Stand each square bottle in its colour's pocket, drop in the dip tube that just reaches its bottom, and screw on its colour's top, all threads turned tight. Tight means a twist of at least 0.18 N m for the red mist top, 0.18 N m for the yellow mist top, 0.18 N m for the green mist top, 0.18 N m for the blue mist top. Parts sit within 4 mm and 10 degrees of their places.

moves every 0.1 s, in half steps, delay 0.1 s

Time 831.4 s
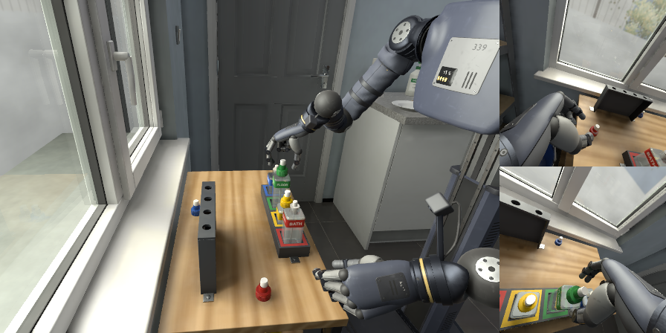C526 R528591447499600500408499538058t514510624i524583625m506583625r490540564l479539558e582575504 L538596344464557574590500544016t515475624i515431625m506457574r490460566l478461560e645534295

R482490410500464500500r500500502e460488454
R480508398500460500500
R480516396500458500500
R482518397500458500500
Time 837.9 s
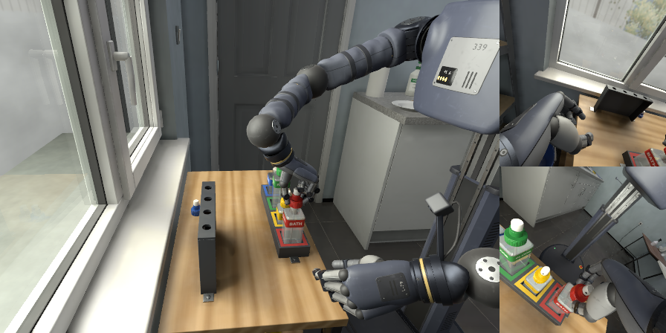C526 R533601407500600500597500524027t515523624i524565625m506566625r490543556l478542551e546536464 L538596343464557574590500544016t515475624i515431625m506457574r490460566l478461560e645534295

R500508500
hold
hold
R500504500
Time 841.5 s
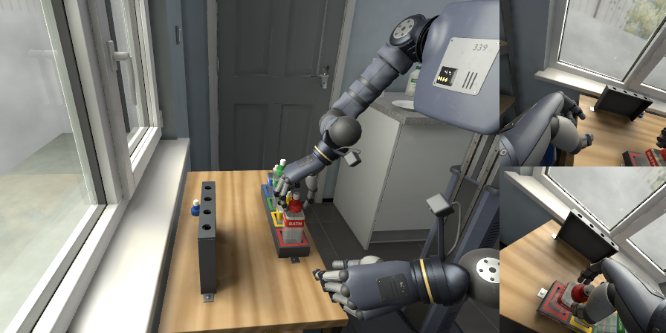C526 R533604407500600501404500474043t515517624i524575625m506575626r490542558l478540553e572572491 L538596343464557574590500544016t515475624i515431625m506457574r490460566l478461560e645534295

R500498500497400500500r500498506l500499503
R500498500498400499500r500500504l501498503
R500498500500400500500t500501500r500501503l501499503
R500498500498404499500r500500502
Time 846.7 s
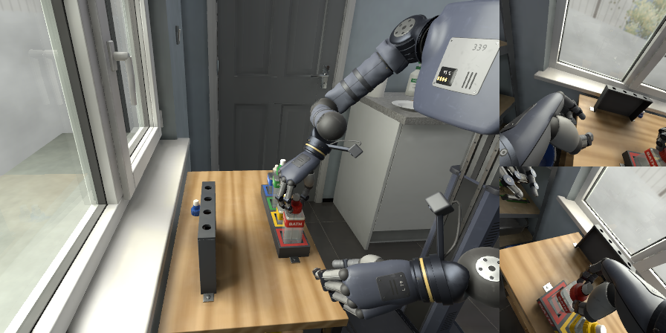C526 R533604407500600499405500468027t514524624i523567625m506565625r490542556l478542551e570569494 L538595343464557574590500544016t515475624i515431625m506457574r490460566l478461560e645534295

R500502500502582501500
R503502500502542501500
hold
hold
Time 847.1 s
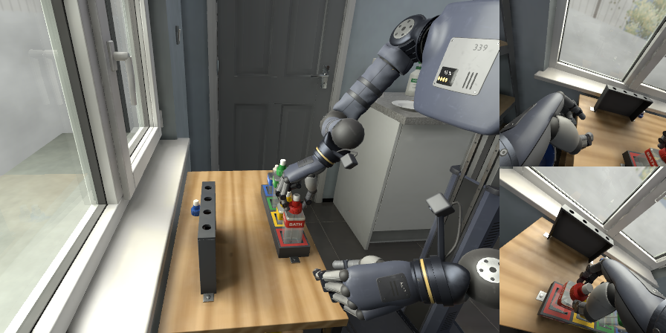C526 R533604407500600499400500505027t514524624i524567625m506565625r490542556l478542551e574574484 L538595343464557574590500544016t515475624i515431625m506457574r490460566l478461560e645534295

hold
R498502499500502500500t502511498i499494499m500495499
R498502499500506500500t500501500i500499500m500499500
Rt500499500i500501500m500501500
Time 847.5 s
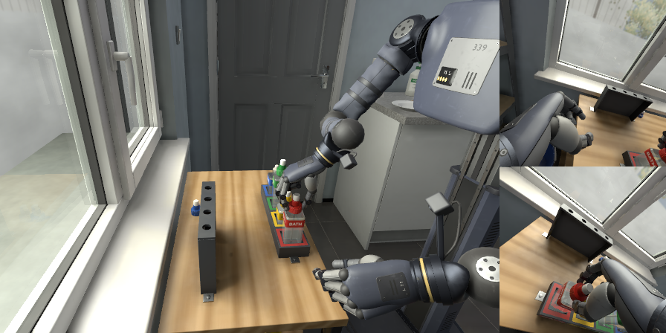C526 R533604407499600500400500507028t514523624i524567626m506566625r490542556l478542551e574574483 L538595343464557574590500544016t515475624i515431625m506457574r490460566l478461560e645534295

Rt500498500i500503500m500503500
R500502500501496498500t501497500i500504500m500504500
R501500498500488500500t501494500i500507500m500509500r500499502l500499501
R501498498500454500500i500506500r500499504l501498503
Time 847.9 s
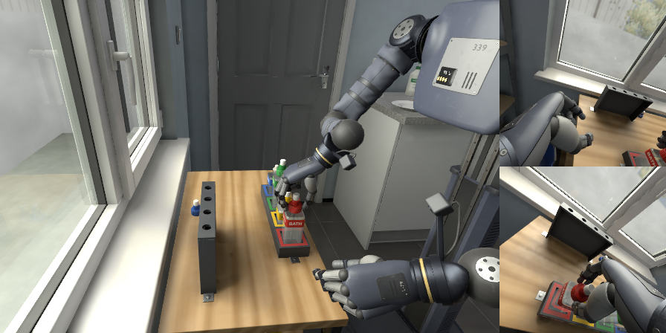C526 R533605407500600500400500503037t514519624i524572626m506571625r490542557l478542551e574574484 L538596343464557574590500544016t515475624i515431625m506457574r490460566l478461560e645534295

R500498500500418500500t500498500l501497504e470468578
R499498502500402500500r500499506l501499505
R500498503500400500500m501501500
R502498501498400499500t501500500r500500504l500500503
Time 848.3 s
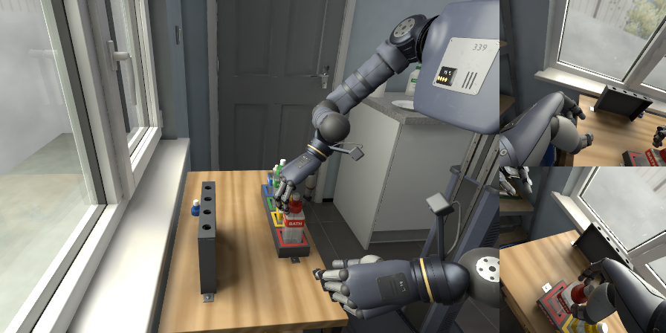C526 R533604407500600501420500440044t514517624i524576626m506576625r490540563l479539557e567565500 L538595344464557574590500544016t515475624i515431625m506457574r490460566l478461560e645534295

R501498498498400499500r500500502
R500498500498406499500r500500502l500500502
R500498500498410499500r500500501
R500498500498412499500e456446491
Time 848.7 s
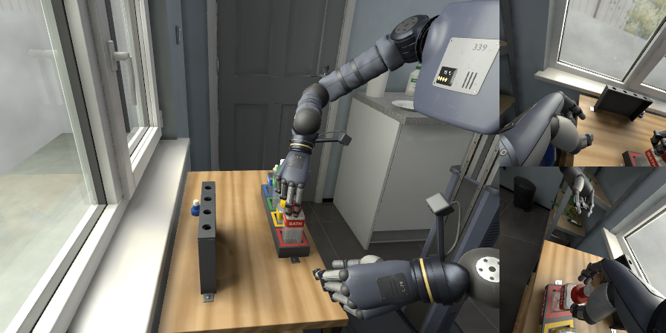C526 R533604407500600501480501402044t515517624i524576626m507577625r490540566l478539559e558553507 L538595343464557574590500544016t515475624i515431625m506457574r490460566l478461560e645534295

R498498499498412499500
R498498499498410499500
R500500500498406499500
R502498501500402500500
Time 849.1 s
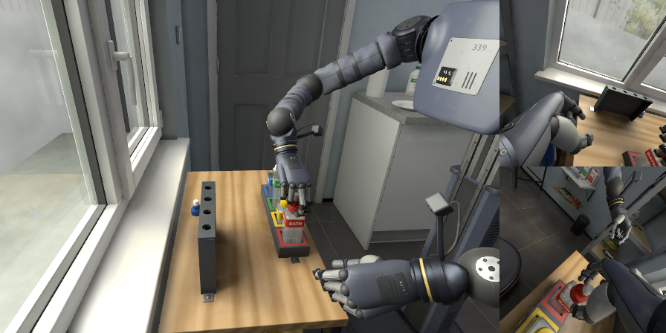C526 R533604407500600500547500411044t515517624i524576626m507577625r490540566l478539560e551547498 L538596343464557574590500544016t515475624i515431625m506457574r490460566l478461560e645534295

R502498501500400500500
R500500500500400500500
R501500498500400500500e483468398
R500500500502398501500
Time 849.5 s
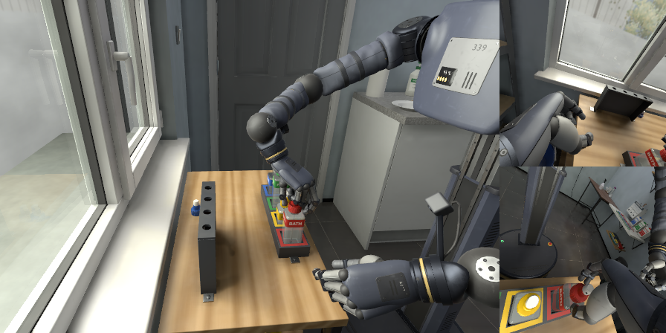C526 R534604407500600499595500468044t515517624i524576626m507577625r490540566l478539560e547542478 L538595343464557574590500544016t515475624i515431625m506457574r490460566l478461560e645534295

R499500502502400501500e497466404
R500500503502420501500
R499498502502458501500
hold
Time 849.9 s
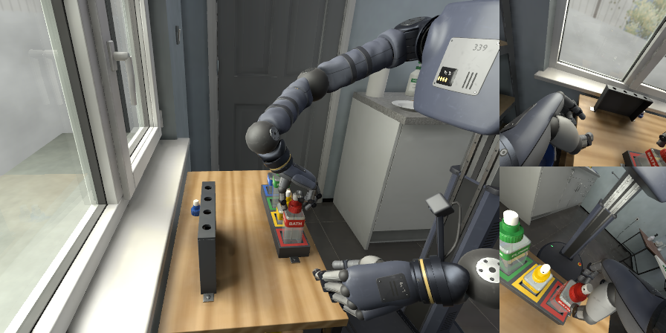C526 R534604407500600500597500524044t515517624i524576626m507577625r490540566l478539560e547537463 L538596343464557574590500544016t515475624i515431625m506457574r490460566l478461560e645534295

hold
hold
Rt500505500i500494500m500495500
hold
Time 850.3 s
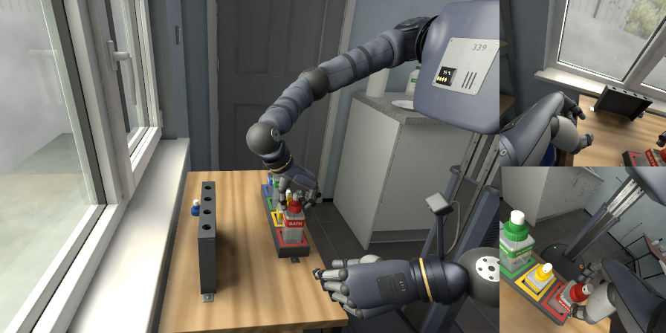C526 R533604407500600500597500524042t515518624i524575626m507575625r490540566l478539560e547537463 L538595343464557574590500544016t515475624i515431625m506457574r490460566l478461560e645534295

Rt500505500i500494500m500495500
Rt500504500i500494500m500495500
Rt500504500i500494500m500495500
Rt500499500i500499500m500495500
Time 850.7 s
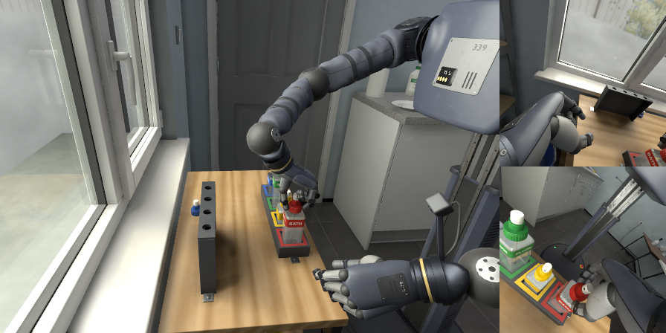C526 R533604407500600500597500524031t515522625i524568626m507568625r490540566l478539560e547537462 L538595343464557574590500544016t515475624i515431625m506457574r490460566l478461560e645534295

Rm500495500
Rt500506499i500495499m500498499
Rt501519496i499490498m499495498r500501498l501500498
Rt502524494i499488497m499493497r500500497
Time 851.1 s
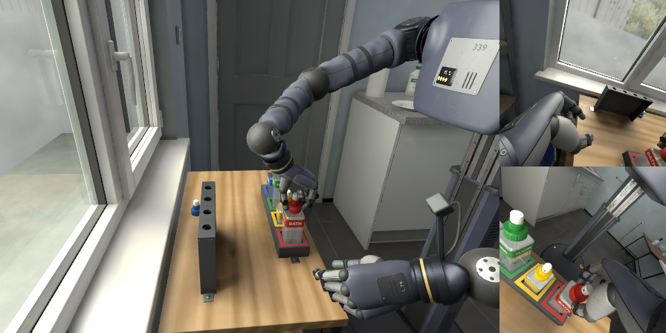C526 R533604407500600500597500524029t515523624i524566626m506566625r490540566l479539559e547537463 L538596343464557574590500544016t515475624i515431625m506457574r490460566l478461560e645534295

R500500500500520500500m499492496r500500497l501500497
R500502500500558500500t502522494i498487496m500490496r500500497
R500504500500588500500t503522494i497486496r500500497l500500498
R499502502499598502500t504524493r500500497l500500498e499522596
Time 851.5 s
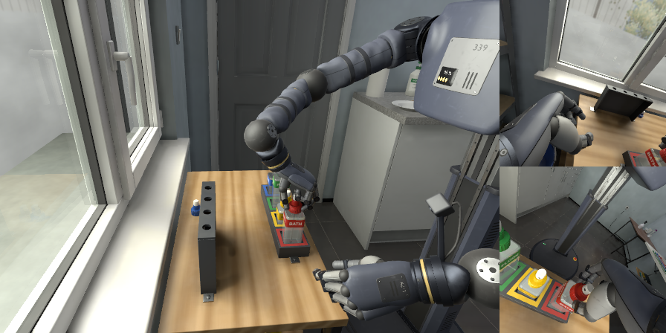C526 R533604407500600501599500486027t514524624i525566626m506566625r490540562l479539556e547540472 L538596343464557574590500544016t515475624i515431625m506457574r490460566l478461560e645534295

R500502500497600500500t505527492i497485495m500489496r500500497l500500498
R501502498498600499500t505529490i497483494m500488495r500501497l500501498
R500502500500600500500r500501497l500501498e517514595
R500502500499598502500i497484495l500501498
